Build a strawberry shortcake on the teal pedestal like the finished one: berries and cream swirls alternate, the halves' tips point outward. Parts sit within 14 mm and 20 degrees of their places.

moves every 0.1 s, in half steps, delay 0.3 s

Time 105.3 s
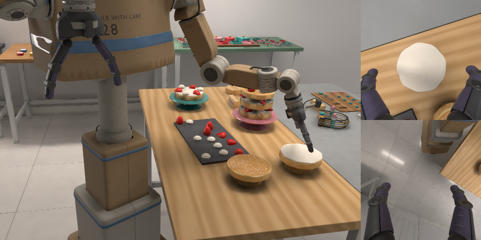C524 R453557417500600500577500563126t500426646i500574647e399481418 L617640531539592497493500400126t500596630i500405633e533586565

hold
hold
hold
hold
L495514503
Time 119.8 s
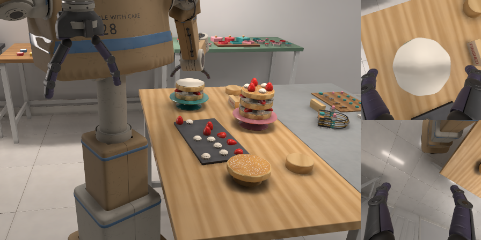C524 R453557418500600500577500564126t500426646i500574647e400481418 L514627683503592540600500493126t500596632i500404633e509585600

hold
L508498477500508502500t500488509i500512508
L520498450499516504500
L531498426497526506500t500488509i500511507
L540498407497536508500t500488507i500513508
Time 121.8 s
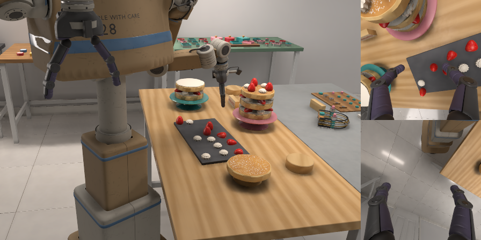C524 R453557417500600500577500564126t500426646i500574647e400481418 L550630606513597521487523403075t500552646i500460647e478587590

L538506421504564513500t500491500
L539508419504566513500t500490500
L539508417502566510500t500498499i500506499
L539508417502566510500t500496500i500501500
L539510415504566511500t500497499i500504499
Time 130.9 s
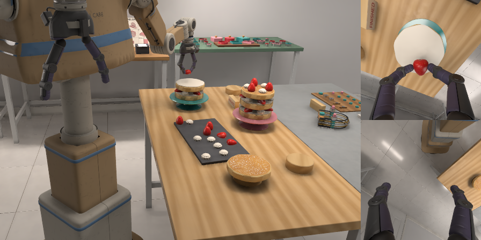C524 R449557418500600500560500580126t500426646i500574647e398482406 L508621687503600503423504437028t500522646i500477646e480571624

L496508499502500500500
L496500499
L496498499500500500500
hold
L498498500
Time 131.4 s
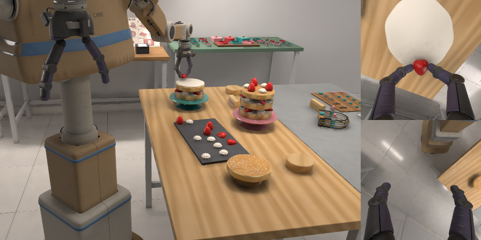C524 R449557418500600500560500580126t500426646i500574647e398482406 L505629694500600500425500434028t500522646i500477646e480563631

L498504500
L496510499
L496510497
L496508497
hold
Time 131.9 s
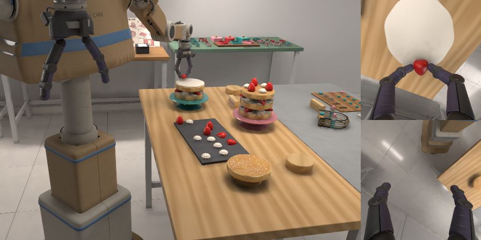C524 R449557418500600500560500580126t500426646i500574647e398482406 L505630695500600500425500434028t500522646i500477646e480562632

L498498500
hold
hold
hold
hold
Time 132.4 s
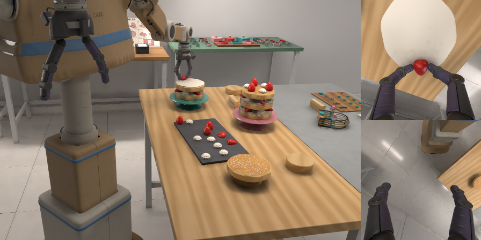C524 R449557418500600500560500580126t500426646i500574647e398482406 L505632694500600500425500434028t500522646i500477646e480562632

hold
hold
L494496497
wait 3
Lt500499500i500502500
Lt500499500i500501500
Lt500502500i500498500
Lt500504500i500496500
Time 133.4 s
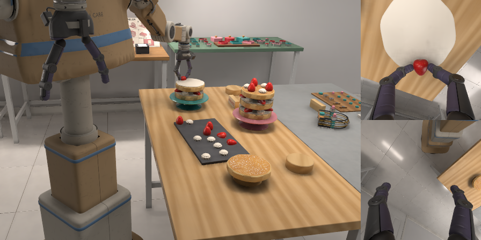C524 R449557418500600500560500580126t500426646i500574647e398482406 L504632694500600500425500434028t500522646i500477646e480563632

Lt500511500i500489500
Lt500510500i500491500
Li500494500
hold
hold
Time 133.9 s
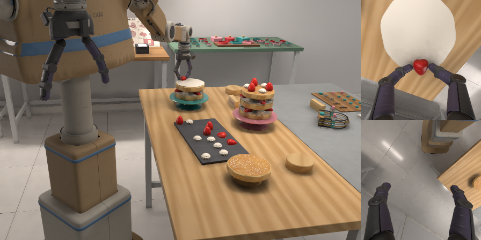C524 R449557418500600500560500580126t500426646i500574647e398482406 L504632694500600500425500434042t500529646i500471647e480563632

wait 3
L498488500
L498474500
L501458494500498500500
L508444485502496500500
L529444466502492498500
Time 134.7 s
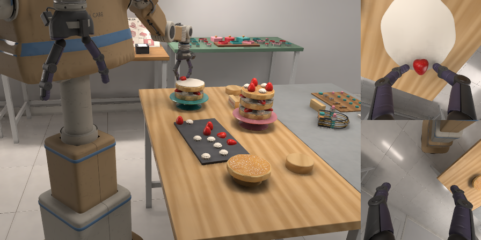C524 R449557418500600500560500580126t500426646i500574647e398482406 L504631694500600500425500434050t500534646i500467647e480563632

L558456438505488497500
L575472416505482497500
L583488407505478497500
L581500403505476493500
L578506399506474489500
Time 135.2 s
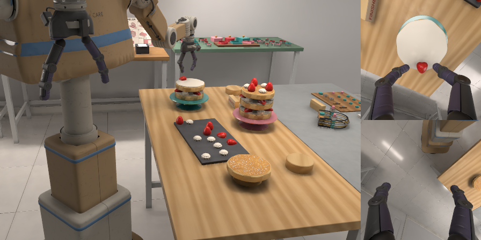C524 R449557418500600500560500580126t500426646i500574647e398482406 L512619687501600503428503430050t500534646i500467647e482570625

L572510396506472489500
L569514389504470486500
L562516388503470482500
L558520385501468480500
L552522383497468479500
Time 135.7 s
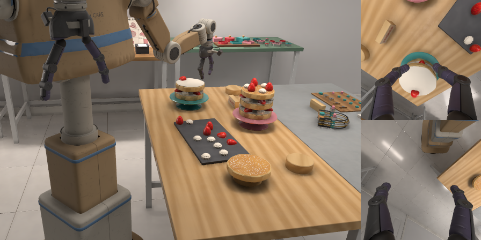C524 R449557418500600500560500580126t500426646i500574647e398482406 L535619660505599511447512416050t500534646i500467647e486580608

L544524381495468479500
L537530378491470478500
L527532379489472478500
L519534377489472478500
L510538378487474480500
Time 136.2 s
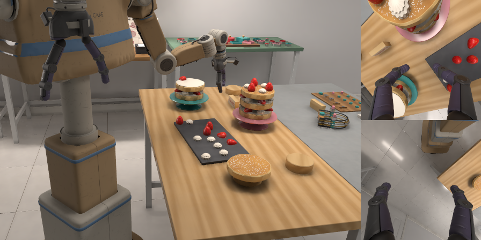C524 R449557418500600500560500580126t500426646i500574647e398481406 L552626626519597515479519404050t500534646i500467647e481588592

L502540381484478483500
L494542382484480485500
L489546387486484488500
L487548397487488490500e470504447
L488550421491490493500e475500450
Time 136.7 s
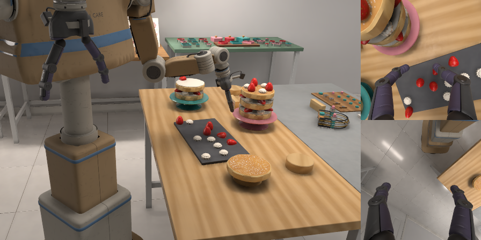C524 R449557418500600500560500580126t500426646i500574647e398481406 L557637593533594510505509401050t500534646i500467647e472592579

L490554458
L494542483498498498500
hold
L498502502
hold
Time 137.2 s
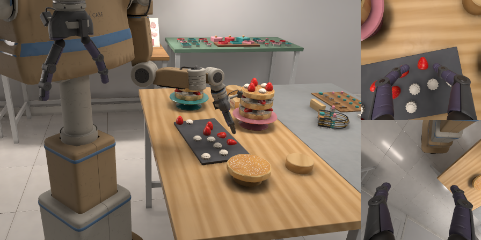C524 R449557418500600500560500580126t500426646i500574647e397481406 L554651572538592506515501401050t500534646i500467647e466592566

hold
hold
hold
L499498504
hold
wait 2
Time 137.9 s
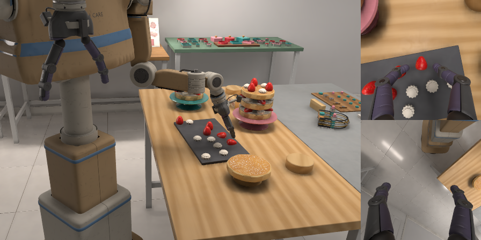C524 R449557418500600500560500580126t500426646i500574647e397481406 L555652572539592506515500401050t500534646i500467647e466592566

L500520500500502500500t500495500i500505500
L500542500500504500500
L498546500498504500500t500495500i500505500
L498534500t500495500i500506500
L498520502t500495500i500506500
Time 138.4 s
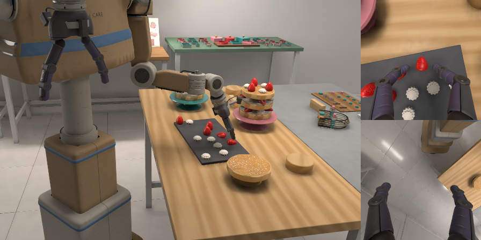C524 R449557418500600500560500580126t500426646i500574647e397481406 L555657572538592506514501401044t500531646i500470647e467592564

L498506502t500495500i500506500
L498500502t500495500i500506500
Lt500495500
Lt500495500i500506500
Lt500498499i500505499
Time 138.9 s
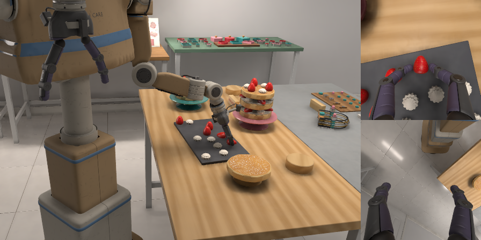C524 R449557418500600500560500580126t500426646i500574647e397481406 L555662572539592505513500401031t500524646i500476647e467592563

Lt500497499i500507498
Lt500496499i500508498
L498498500t500496499
L498486500
L498468502
L497448508i500507498
L495436517
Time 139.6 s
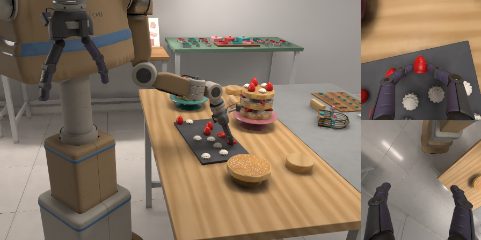C524 R449557418500600500560500580126t500426646i500574647e398481406 L555662572539592505513500401027t500521646i500477647e467592563

L490426541500498502500
L482420568501498504500
L476426591501498504500
L474436607499498504500
L473448613499496504500
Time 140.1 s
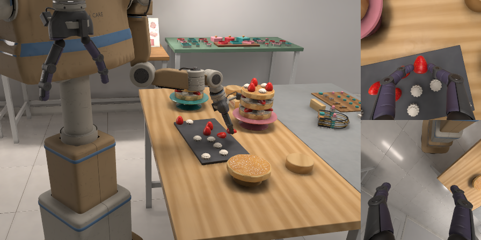C524 R449557418500600500560500580126t500426646i500574647e397481406 L554648576538592505514500401027t500521646i500478647e465593567

L472454617499496504500
L472460619499496504500
L470464621500496502500
L469468623
L469470623502496502500
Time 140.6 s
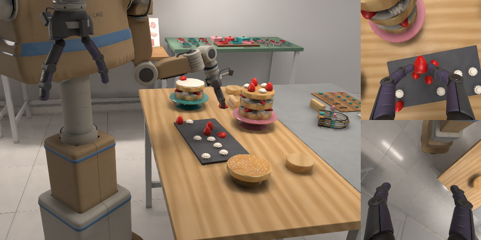C524 R449557418500600500560500580126t500426646i500574647e398481406 L546631607535593505516500401027t500521646i500478647e470593574

L470472621502494500500
L467474622
L467476622500496498500
L468480620
L468486619502496498500
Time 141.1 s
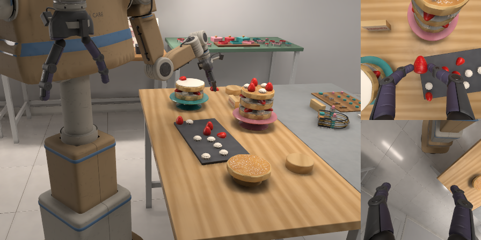C524 R449557418500600500560500580126t500426646i500574647e398481406 L538623640535593506520499402027t500521646i500478647e483589586

L468492620504496499500
L468504615504496499500
L470514603
L479528570502498498500
L488538539
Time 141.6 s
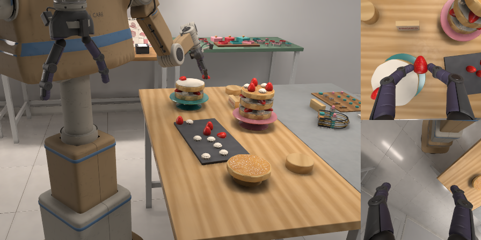C524 R449557418500600500560500580126t500426646i500574647e398481406 L530621673537593507522499403027t500521646i500478647e491578607

L493540517
L495534505
L496520499
hold
hold
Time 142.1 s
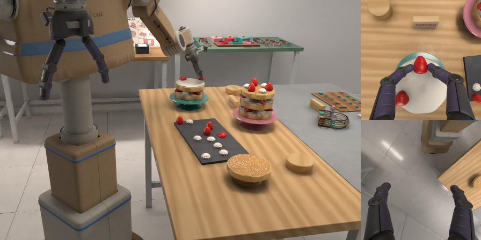C524 R449557418500600500560500580126t500426646i500574647e398482406 L526630686538592508523499403027t500521646i500478647e491572616

hold
hold
hold
L496496497
hold
hold
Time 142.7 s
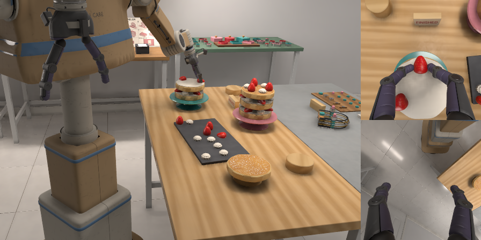C524 R449557418500600500560500580126t500426646i500574647e398481406 L526632686538592509523500403027t500521646i500478647e491573615

hold
Lt500498499i500503499
Lt500499500i500501500
Lt500502500i500498500
Lt500504500i500496500
Lt500512500i500489500
hold
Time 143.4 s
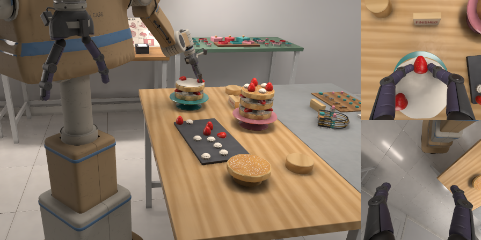C524 R449557418500600500560500580126t500426646i500574647e398481406 L526632686538592509523500403029t500522647i500477647e491573615

Li500493500
Lt500502500
hold
hold
hold
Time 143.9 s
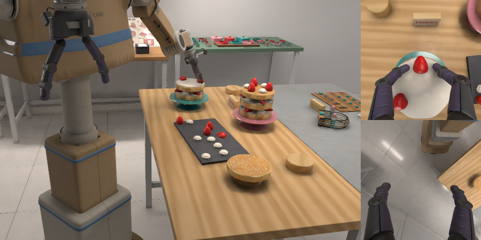C524 R449557418500600500560500580126t500426646i500574647e398481406 L526632686538592509523500403050t500534646i500467647e491573615

hold
L496488499
L496474499
L499458496
L500448486500502500500
L506448460500506500500
L513458427500512500500
L519474400500518500500
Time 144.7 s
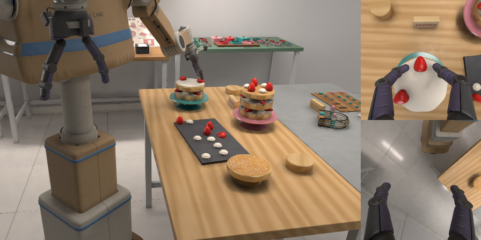C524 R449557418500600500560500580126t500426646i500574647e398481406 L526624685538592509523500403050t500534647i500467647e491574614

L524490384498522498500
L524504380498524498500
L524514382498528500500
L524522382498530500500
L524526382498532500500
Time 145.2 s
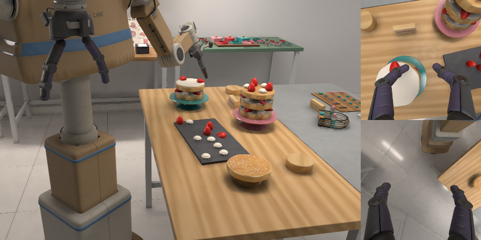C524 R449557418500600500560500580126t500426646i500574647e398481406 L532619659539592504507501400050t500534647i500467647e490584596

L522530384498532500500
L521534386498530500500
L523538388498530500500
L523540390498528500500
L522544392498526498500
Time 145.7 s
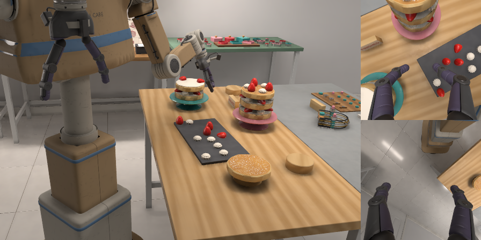C524 R449557418500600500560500580126t500426646i500574647e398481406 L540627627537592492478501402050t500534647i500467647e485589574

L520550396498524498500
L519552402498520500500
L517552414500516500500
L512554435500510498500
L505552466500506498500
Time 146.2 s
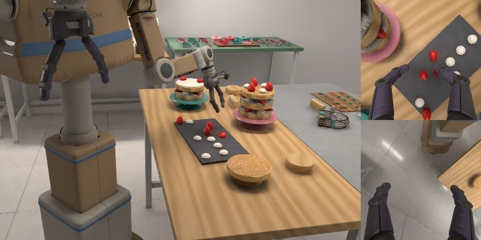C524 R449557418500600500560500580126t500426646i500574647e398481406 L546639600535592483457500410050t500534647i500467647e481588561

L502538486
L498516498
hold
L498498502
hold
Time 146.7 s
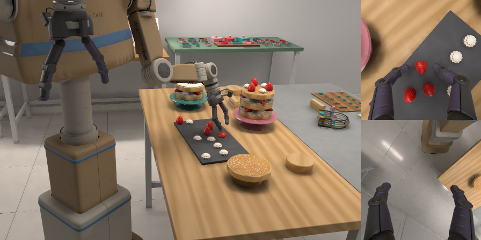C524 R449557418500600500560500580126t500426646i500574647e397481406 L549652587534592481451500413050t500534647i500467647e479587554

L500510502t500494500i500505500
L500532502500502500500
L498542502t500494500i500505500
L498538502t500494500i500506500
L498526502t500494500i500506500
L498514502t500494500i500506500
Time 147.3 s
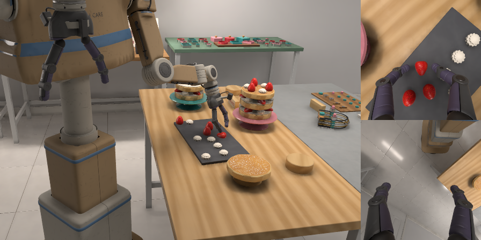C524 R449557418500600500560500580126t500426646i500574647e397481406 L549657587534592481450500413042t500529647i500470647e481587554

Lt500494500i500506500
Lt500494500i500506500
Lt500497499i500504499
Lt500496498i500506498
Lt500494498i500508498
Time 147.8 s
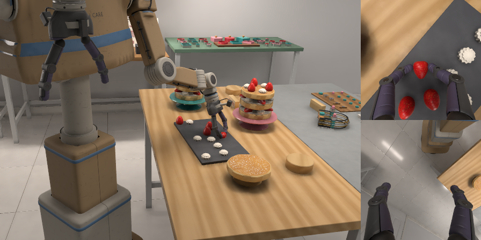C524 R449557418500600500560500580126t500426646i500574647e397481406 L549662587534592481450500413030t500523647i500476647e482586555

Li500508498
hold
L498492500
L498478500
L497460504500498500500
L495444509500494500500
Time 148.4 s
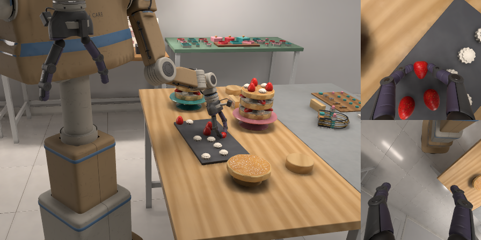C524 R449557418500600500560500580126t500426646i500574647e398481406 L549662587534592481450500413027t500521646i500477647e482587555

L487430522500484502500
L477420545500470502500
L465416568500458502500
L459424583500448502500
L456436588500442502500
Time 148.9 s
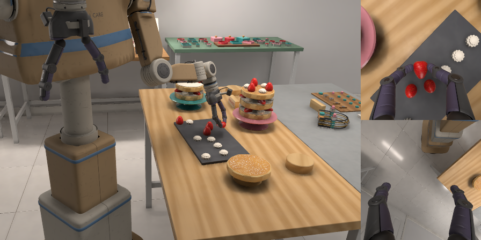C524 R449557418500600500560500580126t500426646i500574647e397481406 L546646593535593486462500408027t500521647i500477647e477588555

L458448591500440502500e469516556
L458456591500438502500
L459464587500440502500
L458466589500438500500
L458468589500438500500
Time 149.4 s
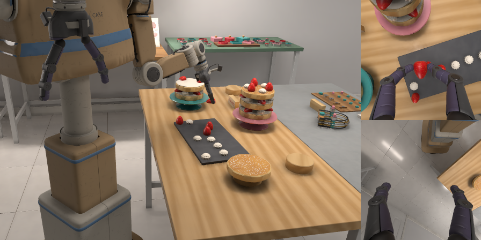C524 R449557418500600500560500580126t500426646i500574647e398481406 L535630616536593505514500401027t500521647i500477647e468592568

L456472588500440500500
L453474594502438500500
L453480598502440498500
L452486606502442498500
L452494606502448498500
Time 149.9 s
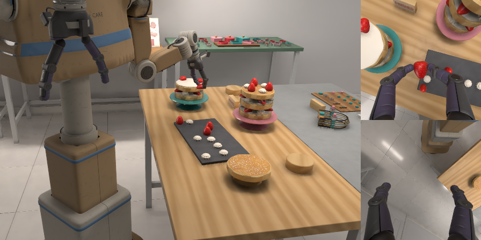C524 R449557418500600500560500580126t500426646i500574647e398481406 L523622641527593524567500425027t500521647i500477647e461592588

L453504598502458498500
L462520579504468499500
L477536547504480501500
L486542524502490500500
L493536507
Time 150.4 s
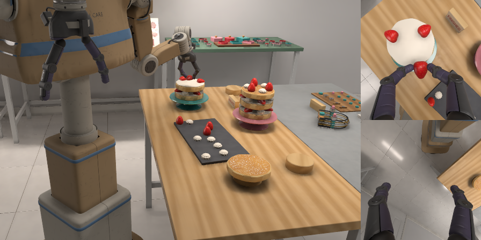C524 R449557418500600500560500580126t500426646i500574647e398481406 L511623668516592535592499461027t500521647i500477647e464589599

L496526497
hold
hold
hold
Lt500497499i500504499
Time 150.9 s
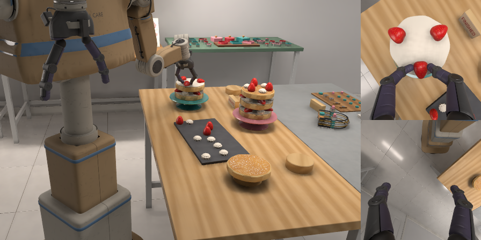C524 R449557418500600500560500580126t500426646i500574647e398481406 L510631671514592536594499465027t500521647i500477647e469590595

Lt500501500i500501500
Lt500502500i500498500
Lt500504500i500496500
Lt500511500i500489500
L496498501t500511499i500490499
Li500494499
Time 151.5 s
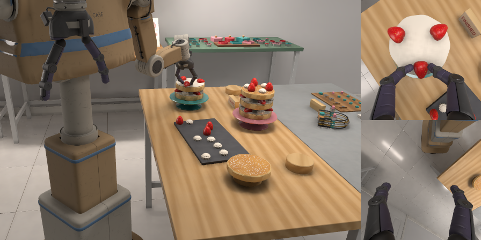C524 R449557418500600500560500580126t500426646i500574647e398481406 L510631671514592536594500465031t500523647i500475647e469590595

Lt500503499
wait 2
L498496500
hold
L498488500
L496474499
L497458493
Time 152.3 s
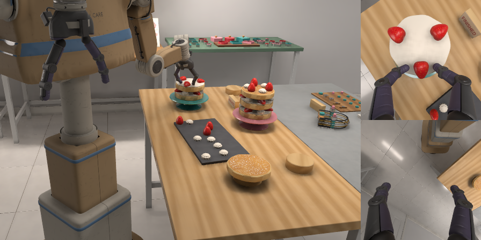C524 R449557418500600500560500580126t500426646i500574647e398481406 L509632671514592536594500465050t500534646i500467646e469590595

L498444484498502500500
L503446454496506499500
L507460414494510501500
L509480386492514501500
L511496376490518500500
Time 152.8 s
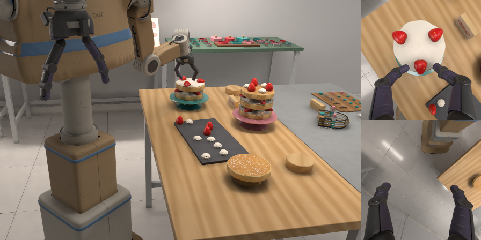C524 R449557418500600500560500580126t500426646i500574647e398481406 L510623669514592536594500465050t500534646i500467646e464589600

L513510373490520500500
L513520375490522502500
L513528375489524504500
L513534375489524504500
L513540375489524504500
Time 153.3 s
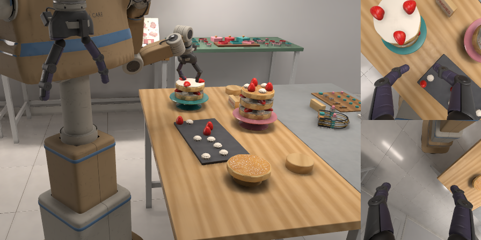C524 R449557418500600500560500580126t500426646i500574647e398481406 L514620637518594528587498451050t500534646i500467646e446588599

L514542379491522505500
L514548379493520505500
L513552385495520505500
L513558391495518505500
L511562399495514503500
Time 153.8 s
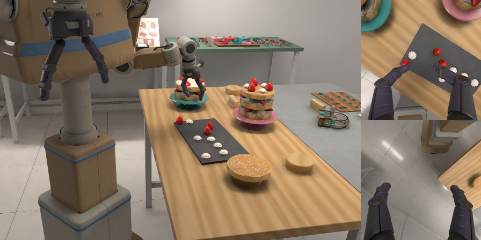C524 R449557418500600500560500580126t500426646i500574647e398481406 L518631603517597518575499434050t500534646i500467646e444588599

L510558423496510501500
L505556454
L501542480
hold
hold
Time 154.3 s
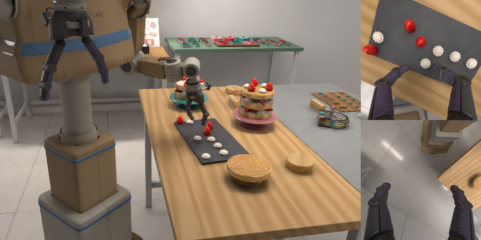C524 R449557418500600500560500580126t500426646i500574647e398481406 L521648579515598514566501425050t500534646i500467646e451590597

hold
hold
hold
L500500500
L500500502
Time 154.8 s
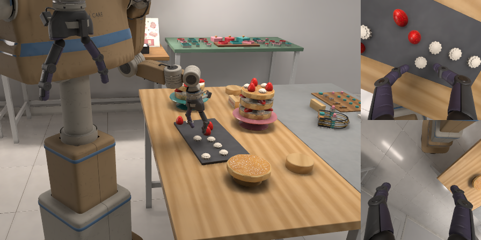C524 R449557418500600500560500580126t500426646i500574647e398481406 L521652577515598513566500425050t500534646i500467646e450590595

hold
hold
hold
L500520502t500496500i500505500
L500544502
L498544500t500496500
